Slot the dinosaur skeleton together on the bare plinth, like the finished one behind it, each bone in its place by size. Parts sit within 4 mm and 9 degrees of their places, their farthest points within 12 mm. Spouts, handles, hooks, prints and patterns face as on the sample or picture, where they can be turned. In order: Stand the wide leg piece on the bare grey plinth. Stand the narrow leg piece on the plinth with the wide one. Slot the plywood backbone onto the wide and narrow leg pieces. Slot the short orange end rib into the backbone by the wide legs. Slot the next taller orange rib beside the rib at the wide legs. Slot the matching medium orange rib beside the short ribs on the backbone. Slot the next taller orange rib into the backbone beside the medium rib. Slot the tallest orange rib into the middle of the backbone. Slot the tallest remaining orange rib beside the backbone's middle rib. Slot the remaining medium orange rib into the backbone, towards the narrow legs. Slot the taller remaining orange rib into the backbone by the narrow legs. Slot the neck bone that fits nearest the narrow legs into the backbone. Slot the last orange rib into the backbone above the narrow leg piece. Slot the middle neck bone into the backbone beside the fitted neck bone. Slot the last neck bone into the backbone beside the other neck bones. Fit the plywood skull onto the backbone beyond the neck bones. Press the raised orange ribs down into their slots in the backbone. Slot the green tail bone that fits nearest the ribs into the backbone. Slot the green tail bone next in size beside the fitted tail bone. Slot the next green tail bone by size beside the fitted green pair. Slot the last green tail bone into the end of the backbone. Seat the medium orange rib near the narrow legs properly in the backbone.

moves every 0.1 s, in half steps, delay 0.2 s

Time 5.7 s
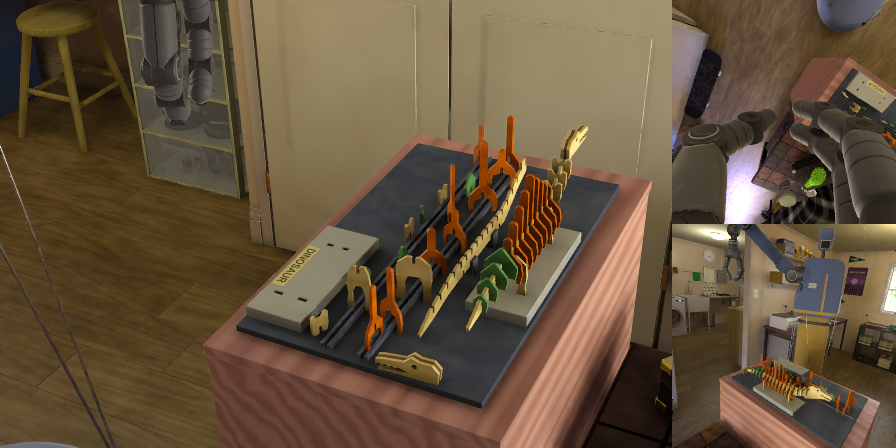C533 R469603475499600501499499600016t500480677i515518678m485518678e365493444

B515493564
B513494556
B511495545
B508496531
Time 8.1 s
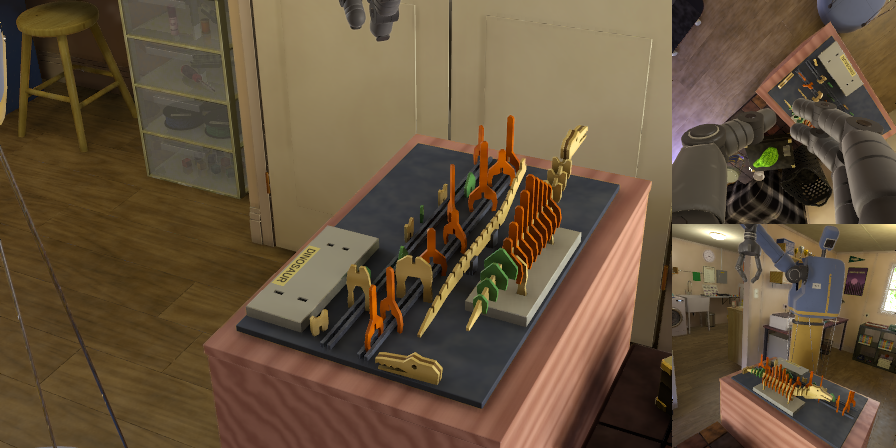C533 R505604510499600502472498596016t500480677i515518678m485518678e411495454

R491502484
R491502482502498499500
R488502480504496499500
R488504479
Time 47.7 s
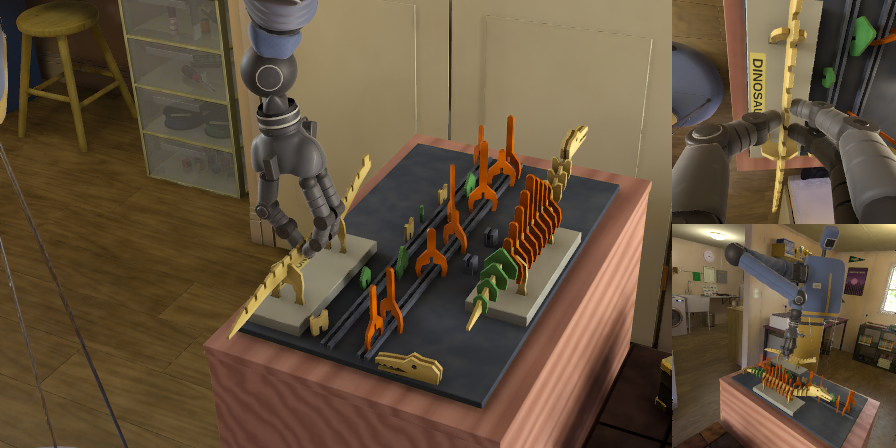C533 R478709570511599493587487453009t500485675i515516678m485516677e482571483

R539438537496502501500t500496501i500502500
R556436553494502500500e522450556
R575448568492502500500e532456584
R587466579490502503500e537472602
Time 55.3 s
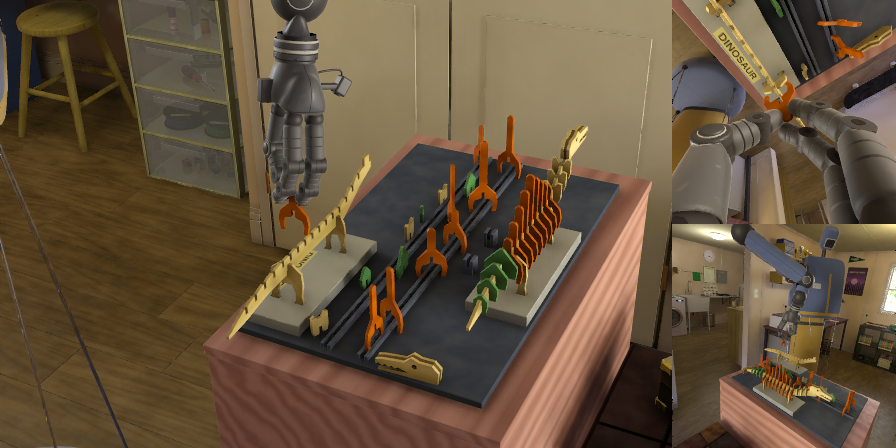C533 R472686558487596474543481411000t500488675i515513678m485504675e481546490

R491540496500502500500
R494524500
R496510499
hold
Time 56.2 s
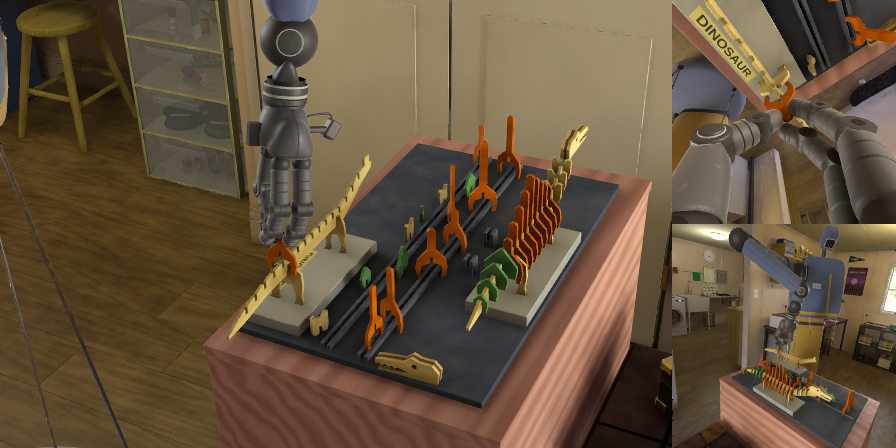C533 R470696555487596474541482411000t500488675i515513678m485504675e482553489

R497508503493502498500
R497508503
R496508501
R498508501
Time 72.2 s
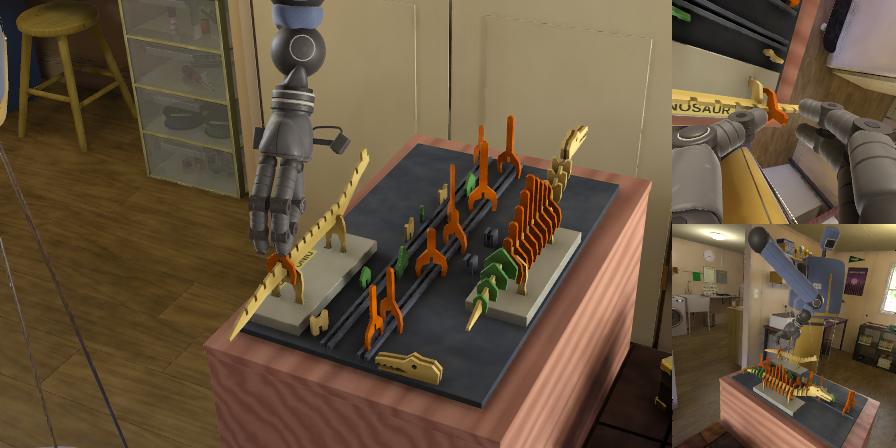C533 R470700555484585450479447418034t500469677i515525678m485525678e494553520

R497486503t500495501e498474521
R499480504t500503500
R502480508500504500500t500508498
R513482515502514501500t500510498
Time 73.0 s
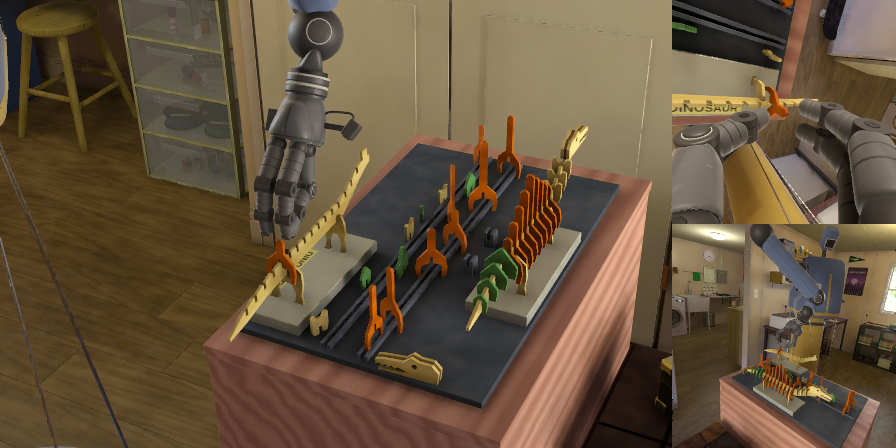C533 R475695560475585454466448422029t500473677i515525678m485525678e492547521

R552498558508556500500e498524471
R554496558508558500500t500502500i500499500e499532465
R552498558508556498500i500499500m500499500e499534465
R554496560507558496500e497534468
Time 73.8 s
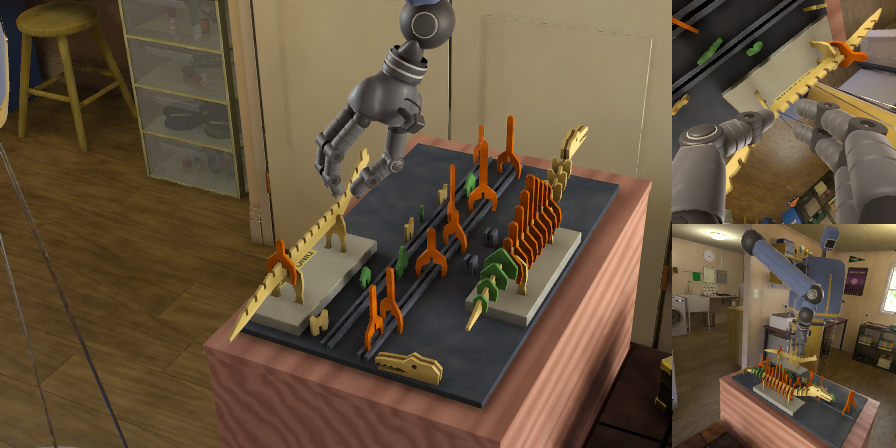C533 R498695587454589496416455470020t500478677i515521678m485521678e492559509

R550498559507558494500
R548498559506556492500e491538469
R550496561504558491500
R549496563504558491500
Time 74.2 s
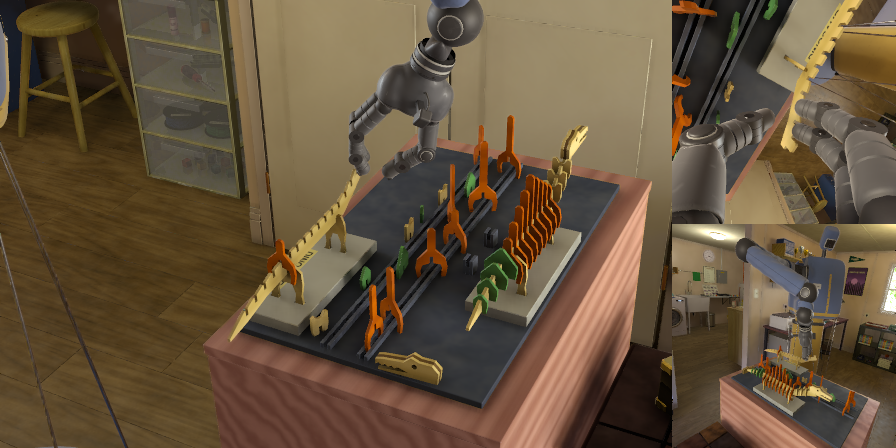C533 R510695601460590518409459507020t500478677i515521678m485521678e490568501

R546498562504558491500
R546498562504558491500
R546498562502558491500e501530498
R547496564499558490500
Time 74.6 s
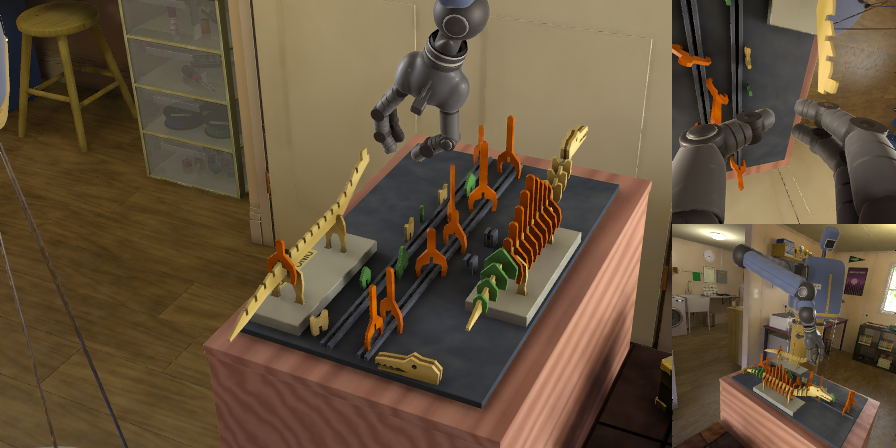C533 R522695615477592533419463545020t500478677i515521678m485521678e489576497

R548498566499558490500
R546498566499558490500
R547496564497558490500
R548496566497558490500
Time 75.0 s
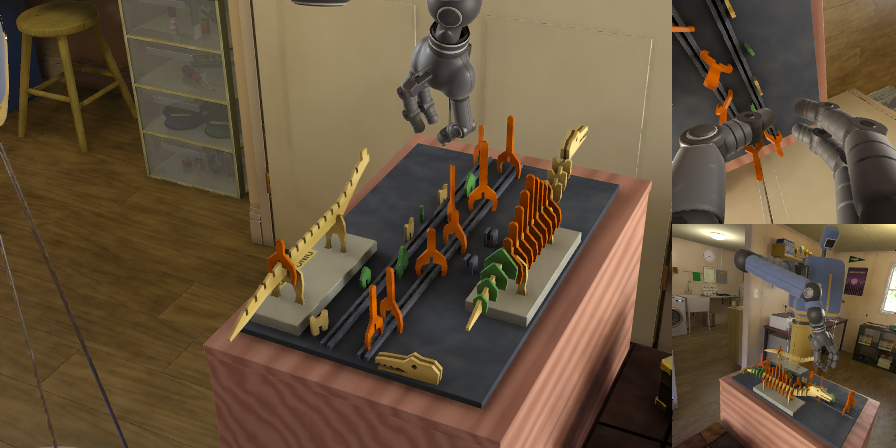C533 R533695629497593537444468576020t500478677i515521678m485521678e491580502

R546498566495558491500e524508570
R544496567495556491500e526502584
R544494567495554491500
R537504556494546493500
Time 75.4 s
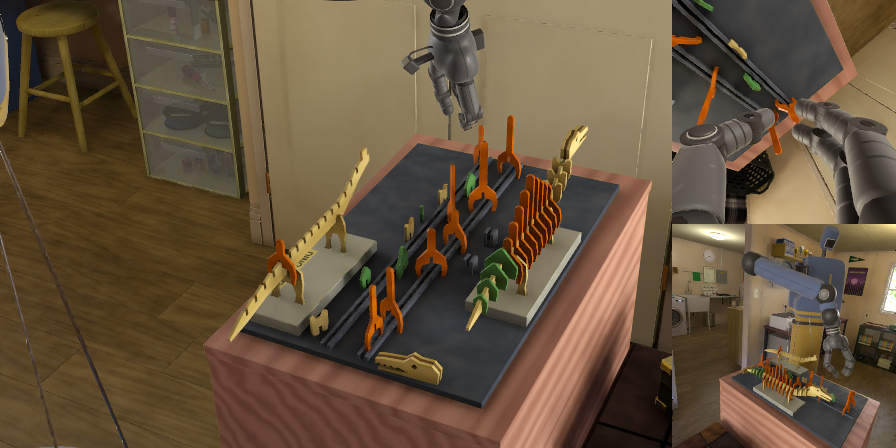C533 R545695642517594531480473594020t500478677i515521678m485521678e496582518

R529512546495538495500
R522524533496528495500
R512534521497518497500
R503530510
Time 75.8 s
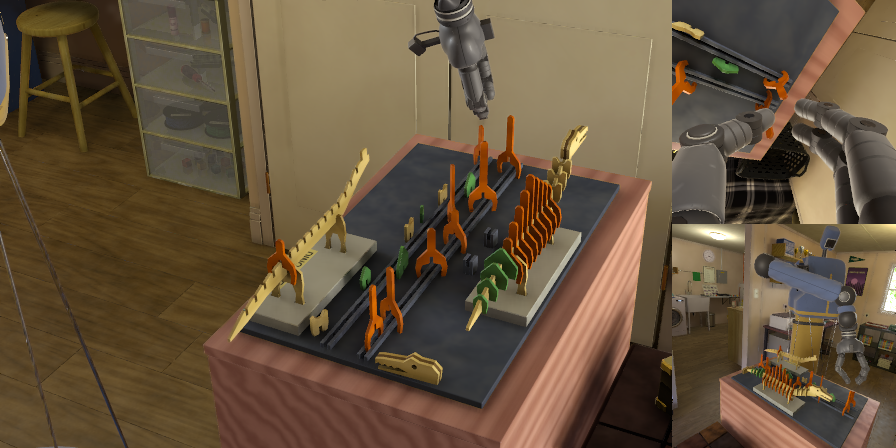C533 R553698652527594521508476597020t500478677i515521678m485521678e499585534

R499518504499502498500
hold
hold
hold
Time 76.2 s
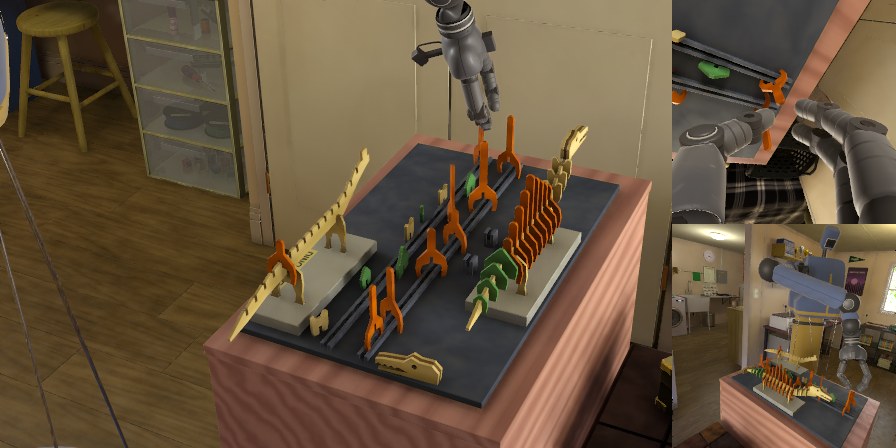C533 R554703653528594519511477597020t500478677i515521678m485521678e500589537

R496498501
hold
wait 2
R496498499
hold
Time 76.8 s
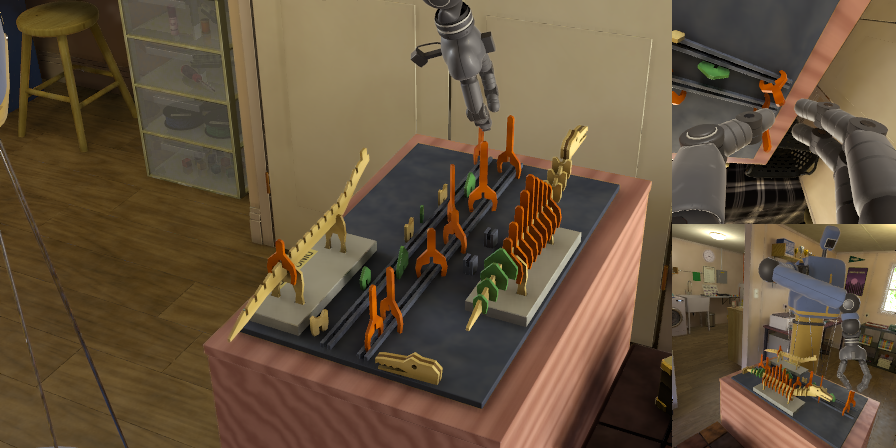C533 R554703653529594519511477597020t500478677i515521678m485521678e500589537

hold
hold
R499502502e501502510
R499510502e501504510
R501522502499500498500
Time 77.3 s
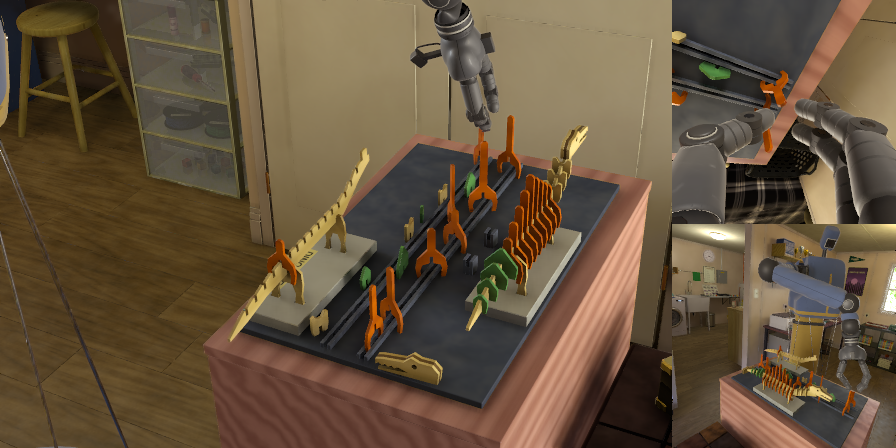C533 R554704653528594519511477597020t500478677i515521678m485521678e500588537

R500534500
R498538501
R498536501
R496526499
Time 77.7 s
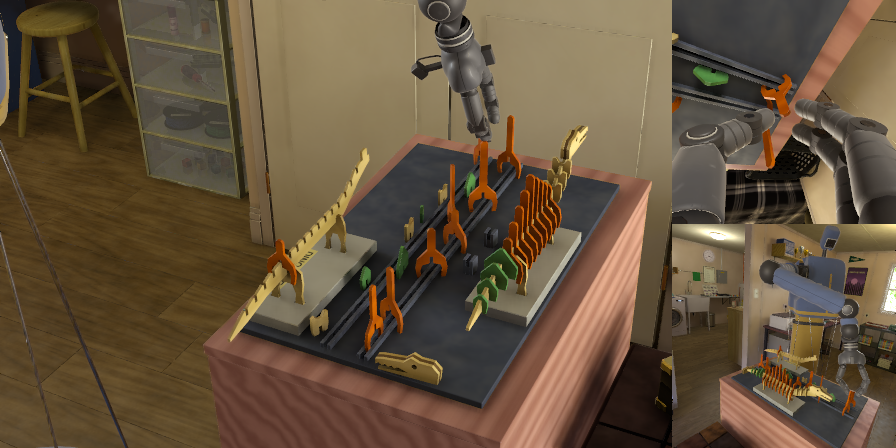C533 R554711653529594519511477597020t500478677i515521678m485521678e499592539

R496516499
hold
R499498502
hold
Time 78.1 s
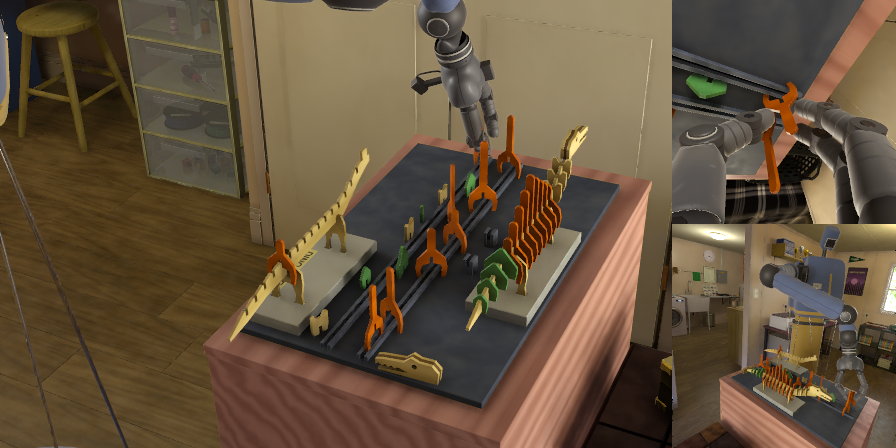C533 R554716653529594519511477597020t500478677i515521678m485521678e499595539

hold
Rt500504500i500497500m500496500
Rt500505500i500496500
Rt500505500m500495500
Rt500505500i500496500m500495500
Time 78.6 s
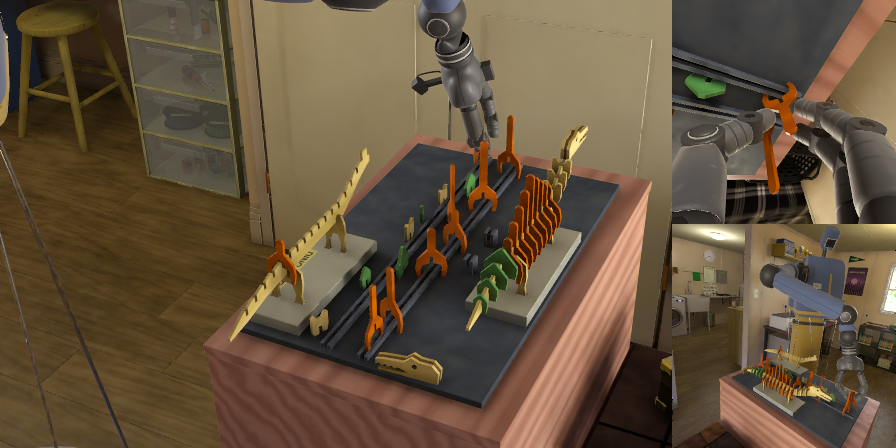C533 R554716653529594519511477597015t500481677i515519678m485518678e499595539

Rt500505500i500496500m500495500
Rt500505500m500495500
Rt500505500i500496500m500495500
Rt500499500i500501500m500495500
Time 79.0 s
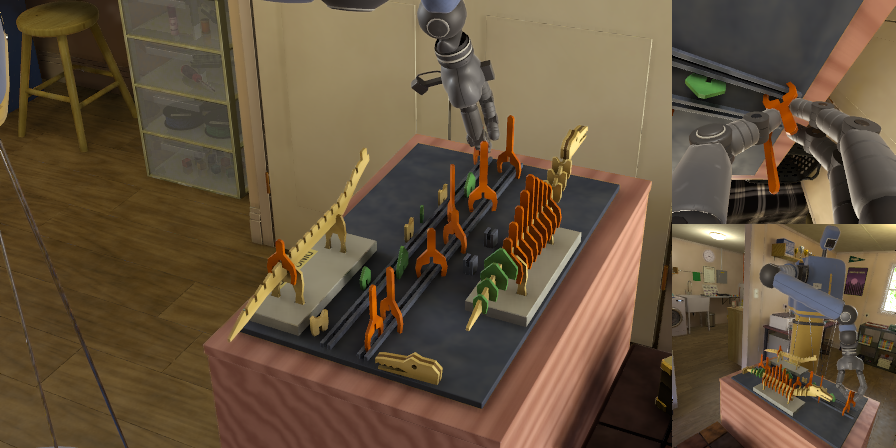C533 R554716653529594519511477597005t500487677i515515678m485512678e499595539

R496496501t500501500i500499500m500499500
R496488501t500505498i500496499m500499499
R498478499t500509497i500494498m500497498
R492460492t500509496i500492497m500496498e501476489
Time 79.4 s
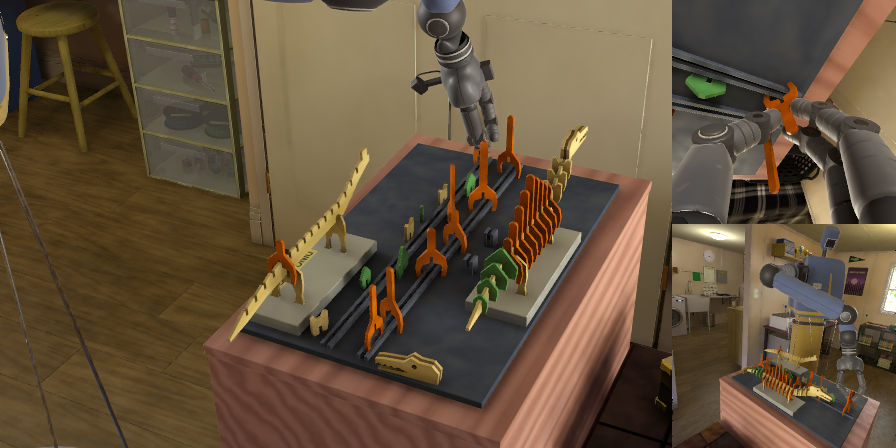C533 R554715653529594519511477597002t500488677i515516678m485509678e499595539

R481442485498496501500
R466422466498492501500i500491497m500497499
R450410450500490500500
R434416427500486500500e483452403
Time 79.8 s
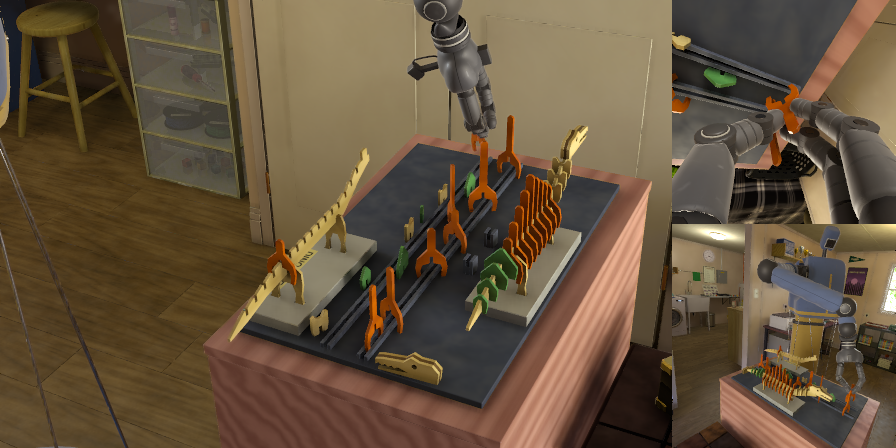C533 R550703649529594520508477597000t500490676i515516678m485506676e499587532

R422428414500482500500e473454389
R415446405498480501500e465468383
R413466404499478502500e459486383
R413482404499478502500e452492382
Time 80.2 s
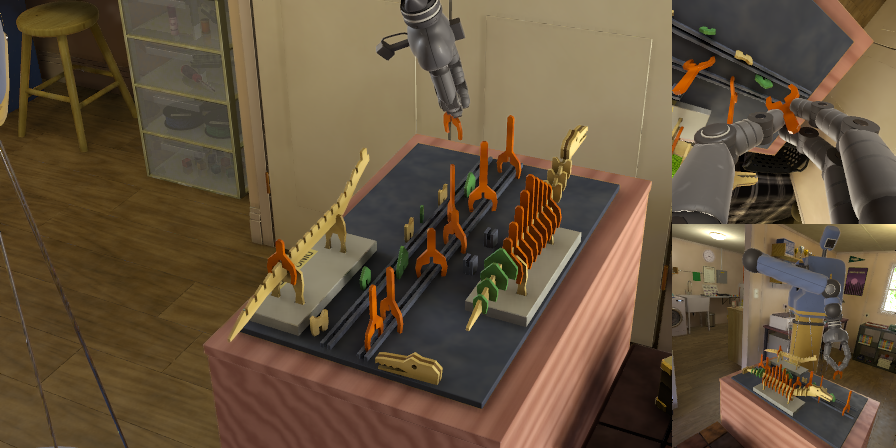C533 R534688630528593523496477597000t500490676i515516678m485505676e493577507

R413494404500480500500e447504384
R412498402500480500500e438506382
R412498400499480502500
R410498401499478502500
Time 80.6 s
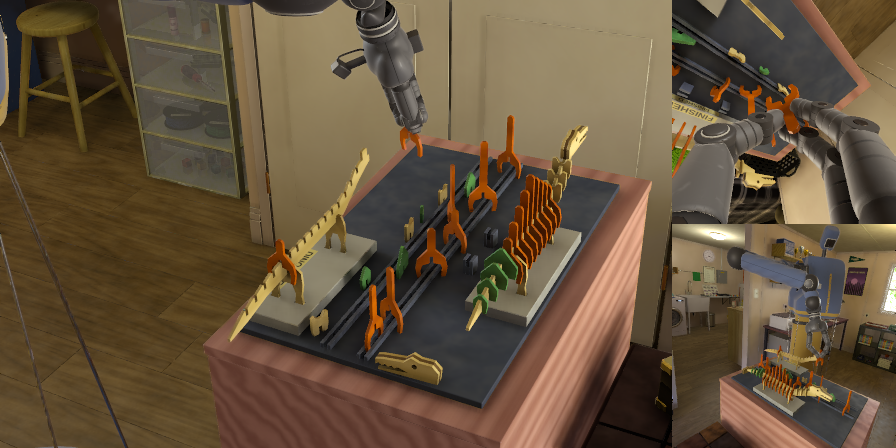C533 R516685608524593527480477595000t500490676i515516678m485505676e481576481

R410498403500478500500
R410500403500480500500i500490496e404508386
R412500402498480501500
R415500405498480501500
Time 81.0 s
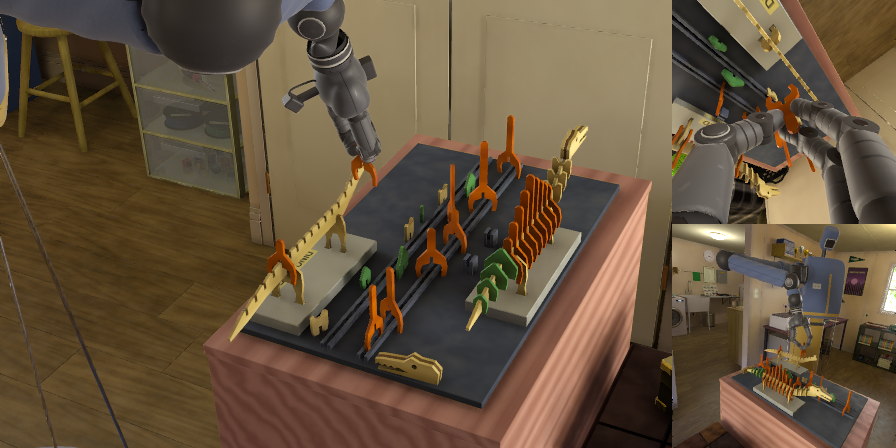C533 R497685586520593531466477591000t500490676i515516678m485505676e463578456

R416502409501480502500
R428512422501484502500
R443526437498486501500
R461542459498490501500
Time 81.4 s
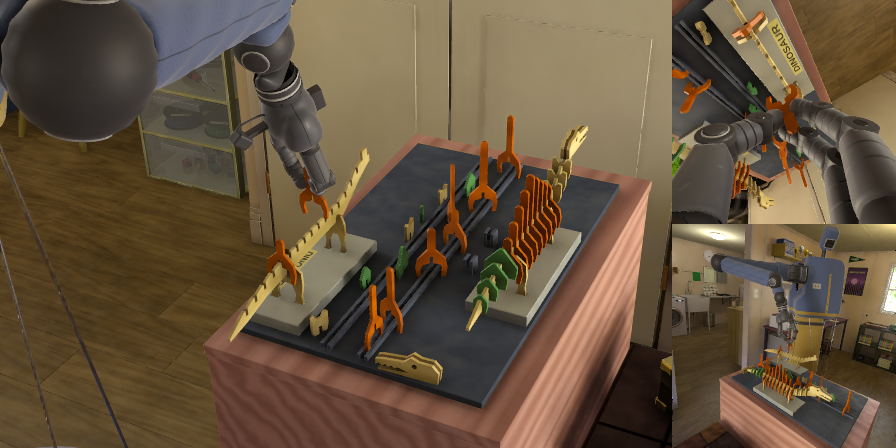C533 R480686566516593534453477585000t500490676i515515678m485505676e439582436

R477548477e467512478
R489538491501498502500e482506488
R495522497
R496508499
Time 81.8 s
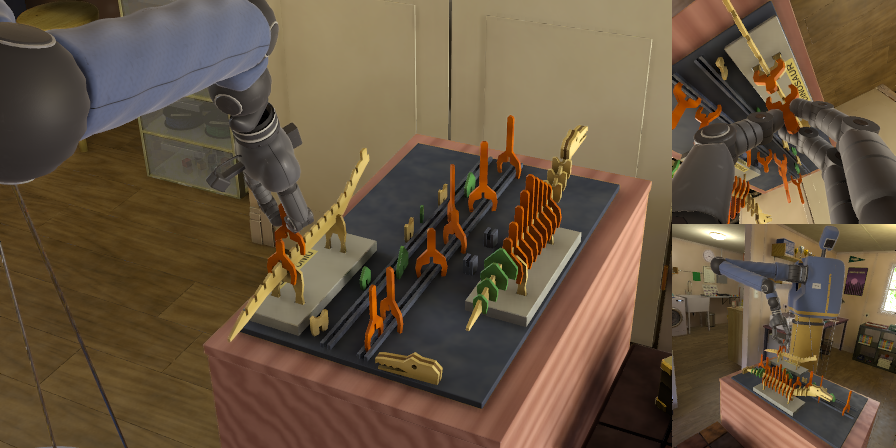C533 R474696560514593535449477583000t500490676i515515678m485505676e432585431

hold
hold
hold
R499498502
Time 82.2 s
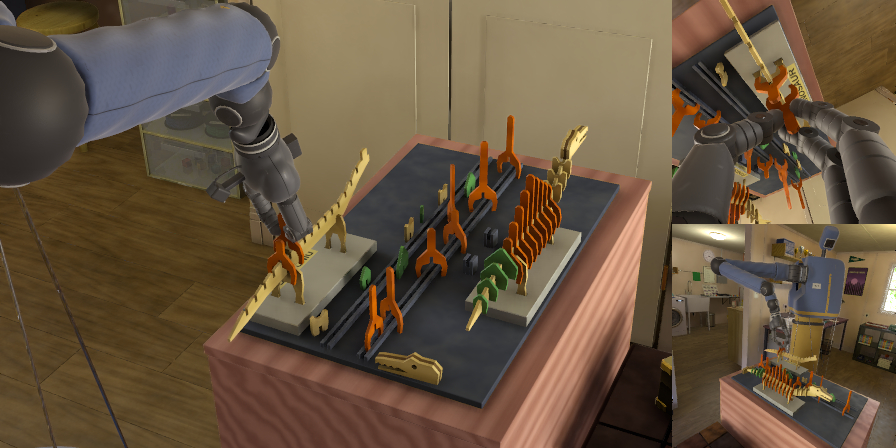C533 R474697559514593535449477583000t500490676i515515678m485505676e432585431

hold
R499498502
R499498504
hold
hold
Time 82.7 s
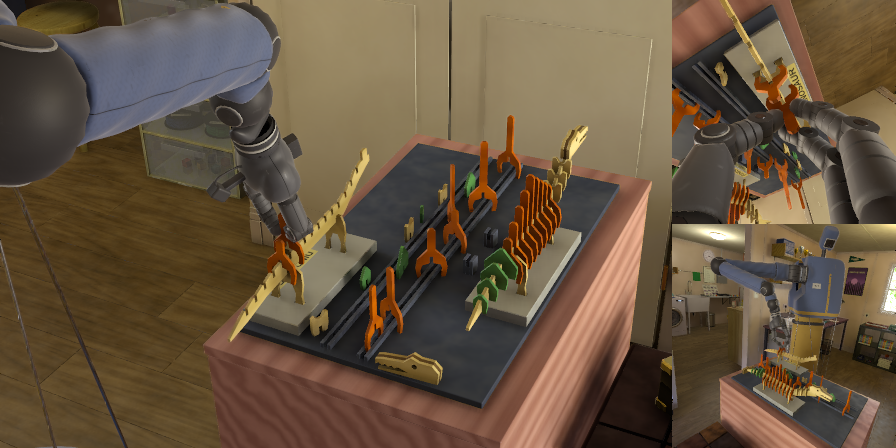C533 R474697560514593535449477583000t500490676i515515678m485505676e432585431

hold
R498498501493504504500
R499500498488506510500
R501504502491504507500
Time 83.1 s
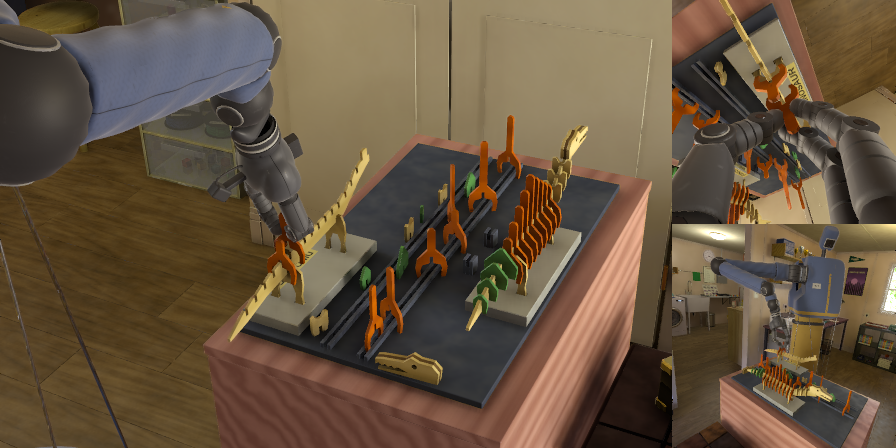C533 R474697560513594533450478584000t500490676i515515678m485505676e434585432

R499506502
hold
hold
hold
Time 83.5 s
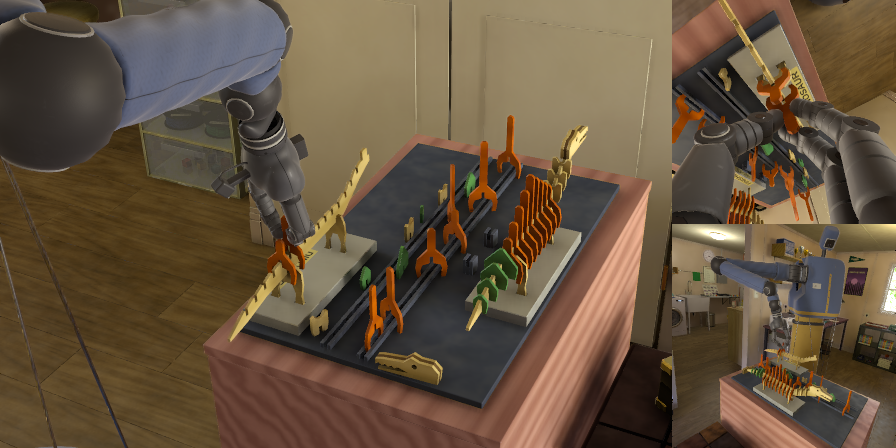C533 R475699559511595529453479586000t500490676i515515678m485505676e438585435

hold
hold
R499500502
R496504501t500506498i500489496
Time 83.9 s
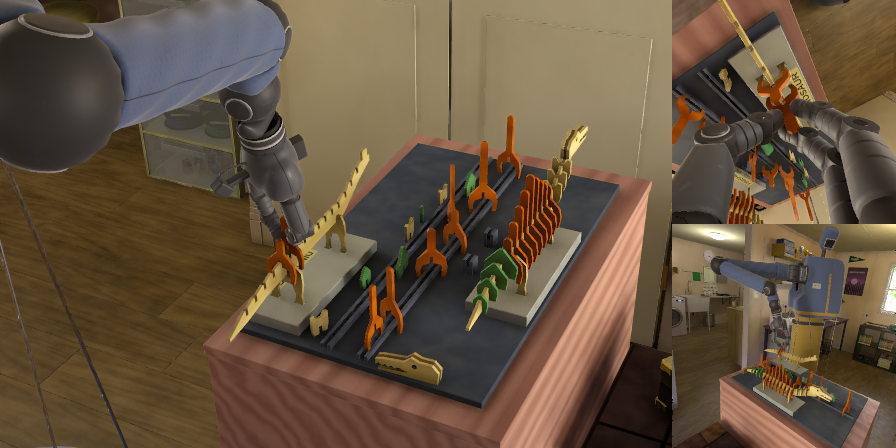C533 R474699559511595529452479586000t500490676i515515678m485505676e438585435

R496506501
R498506501
R499506502
R499508502
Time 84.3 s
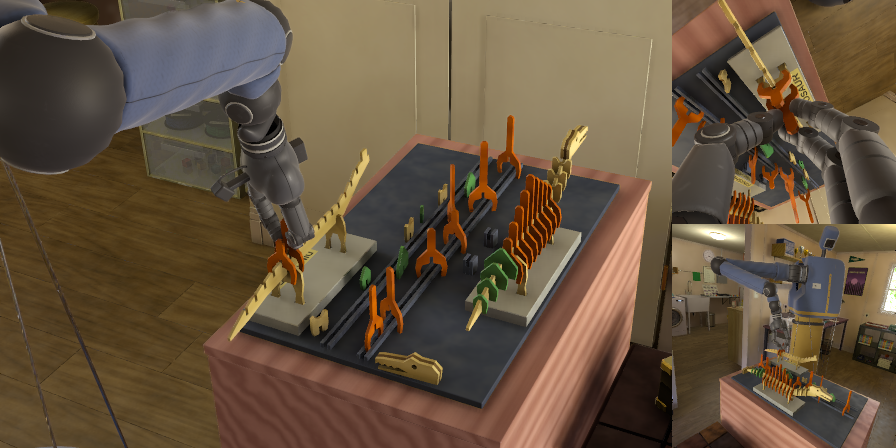C533 R474700559511595529452479585000t500490676i515515678m485505676e438585435

hold
hold
hold
R499500502498502501500
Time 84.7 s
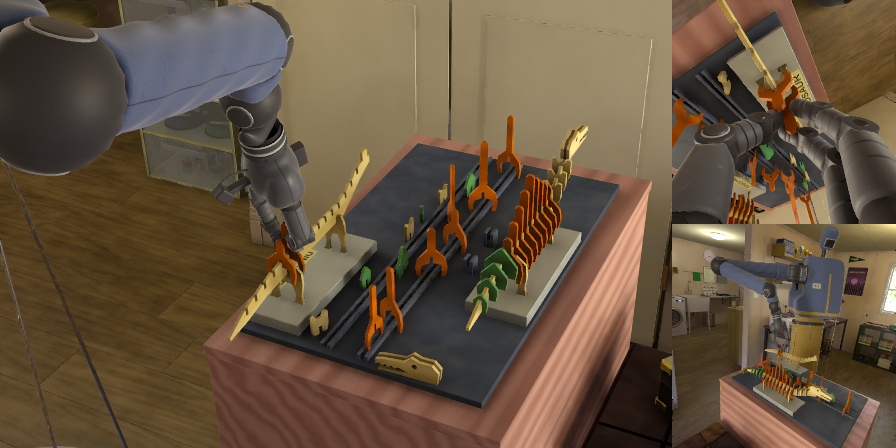C533 R474701559510595529452479585000t500490676i515515678m485505676e439585435

R497504505494504500500
R498506507493504498500
R499510504
R499510502
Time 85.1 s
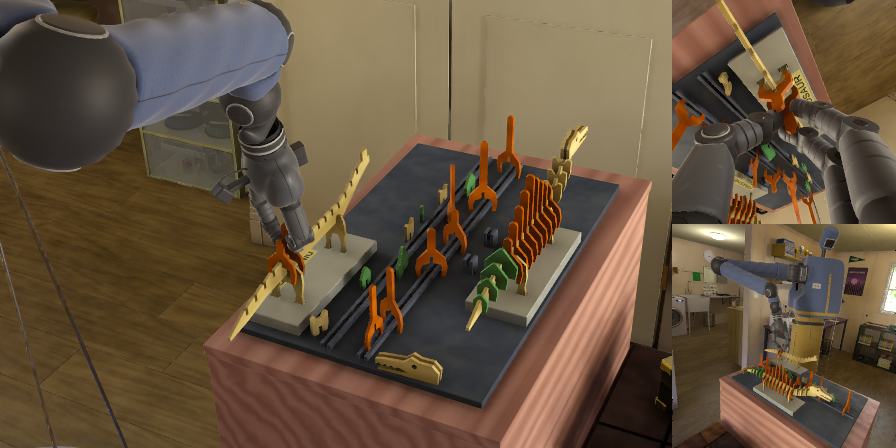C533 R474702560511596526454482587000t500490676i515515678m485505676e442585437

R499510502
R499512502
R499512502500498500500
R499508502500496500500
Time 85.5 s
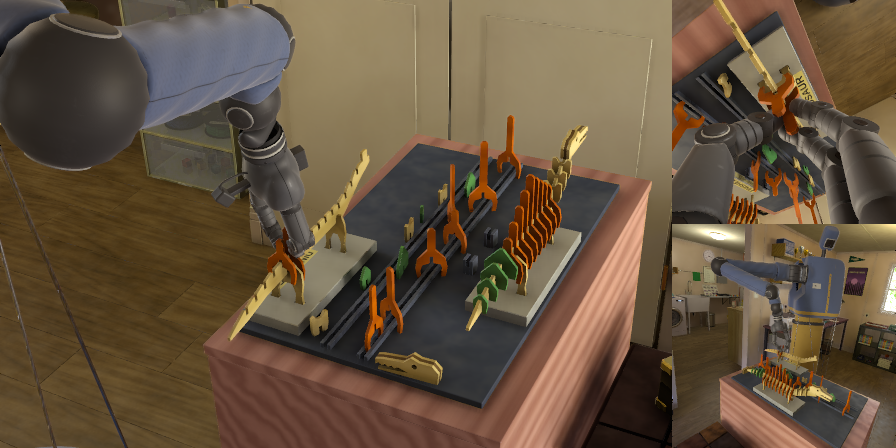C533 R475705560512596525454483587000t500490676i515515678m485505676e443586438

hold
hold
R497502503t500505498i500493497
R497498503t500502499i500497499m500499500
Rt500499500i500501500m500501500
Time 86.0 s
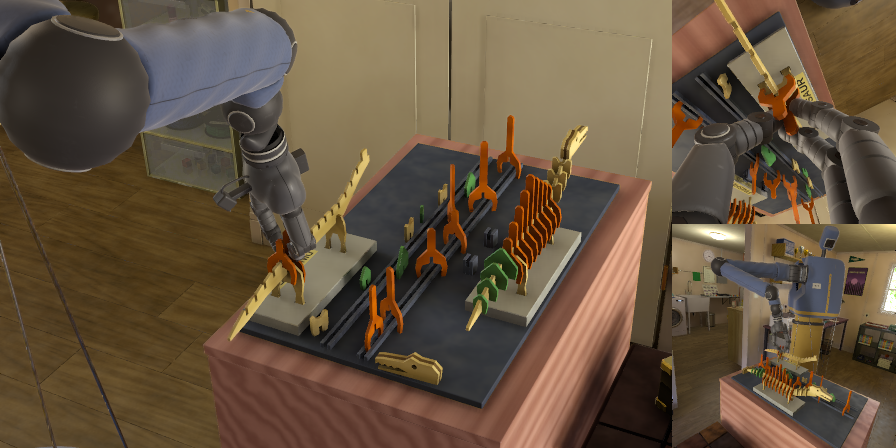C533 R475705560511596525453483586000t500490676i515515678m485505676e443587438

Rt500498500i500502500m500503500
Rt500497500i500503500m500504500
R499496502t500496500i500504500m500505500
R499488502t500493500i500504500m500508501
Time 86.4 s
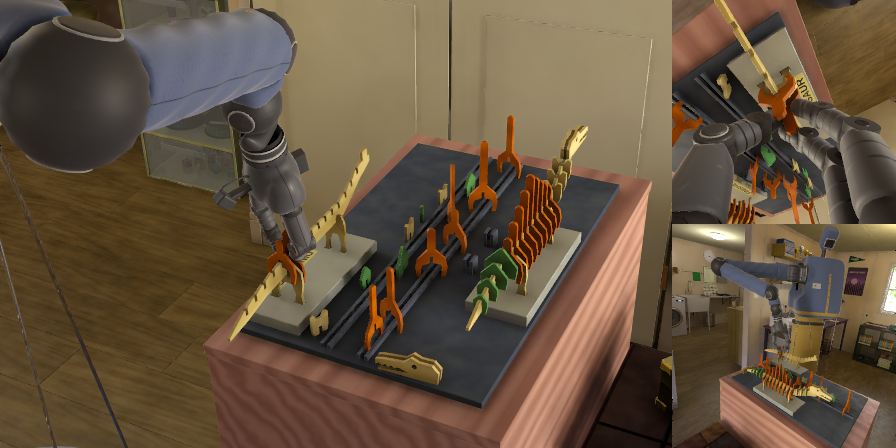C533 R475705560511596525453482586002t500488677i515517678m485506676e443587438

R499480502t500494500m500508502
R498464501t500494500i500502500m500509502
R500450500500502500500i500499500m500507501e487478489
R511446495502506499500i500499500
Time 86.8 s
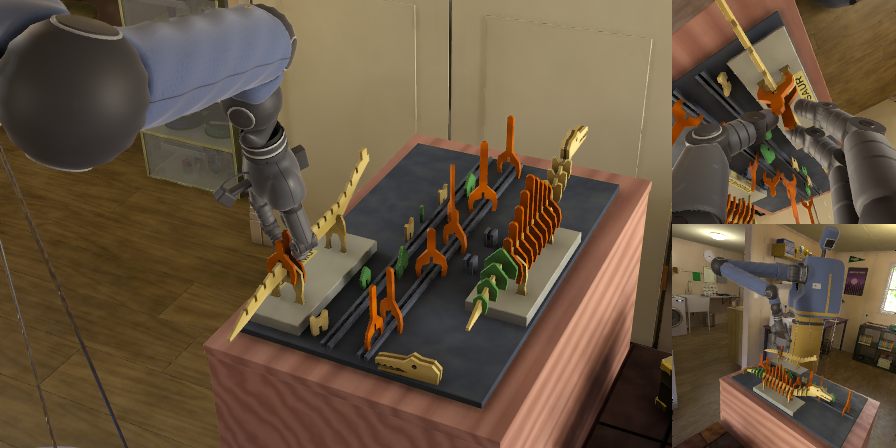C533 R475702560511596526453482586015t500481677i515521678m485514677e442585437

R528452488504508499500
R549466476505514496500
R569480466507520496500
R584492460509524495500
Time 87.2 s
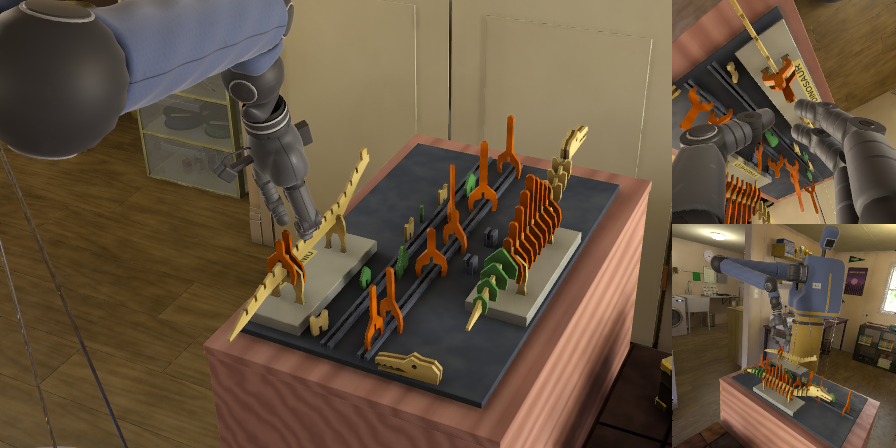C533 R480692557513595527457481588020t500478677i515520678m485520678e437582434

R593498455510528493500
R586504459508526492500
R569514466506522492500
R549526476504516493500
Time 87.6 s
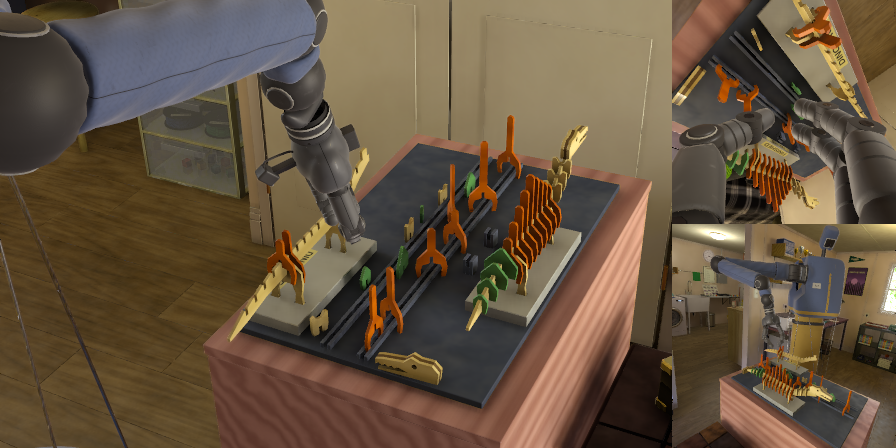C533 R499691548522593530474476593020t500478677i515520678m485520678e431583430

R529536486503510495500
R511530495
R500520500e502500501
hold
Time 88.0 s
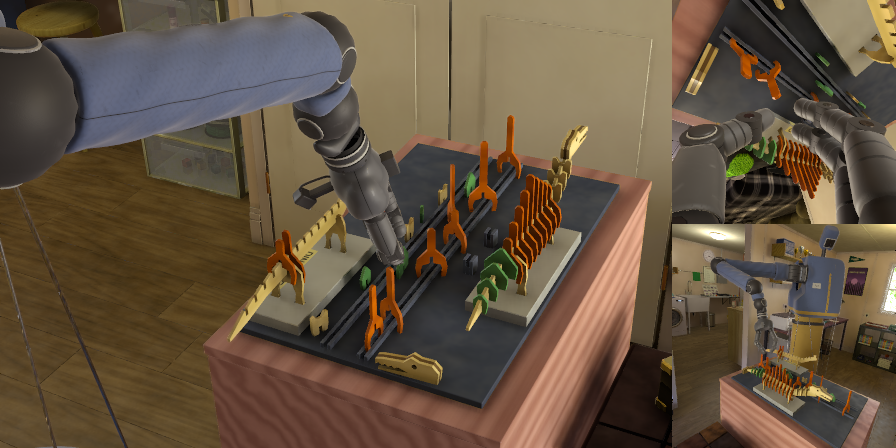C533 R510698544528591531482474595020t500478677i515520678m485520678e430585430

R497498503
hold
hold
hold
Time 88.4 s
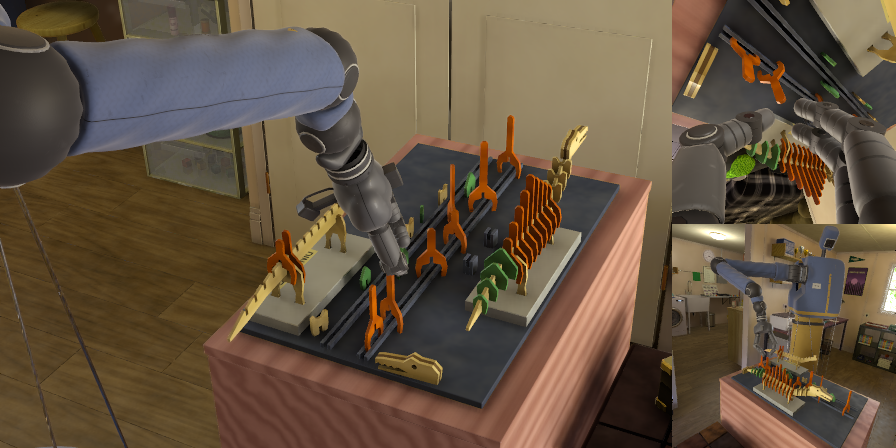C533 R510699544528591531482474595020t500478677i515520678m485520678e431585430

hold
hold
R496496501
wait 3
R497502503
R497508503
R498518501
R498528501
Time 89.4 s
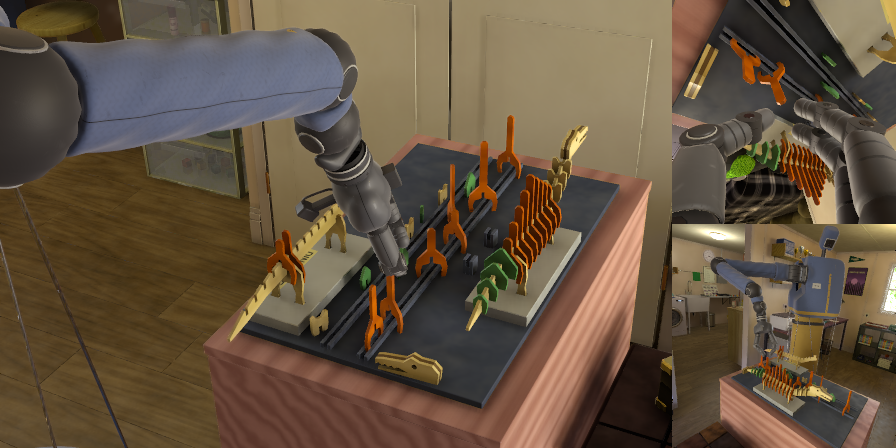C533 R509700544528591531482474595020t500478677i515520678m485520678e431585430

R498538501
R498544501
R498540501
R496532501
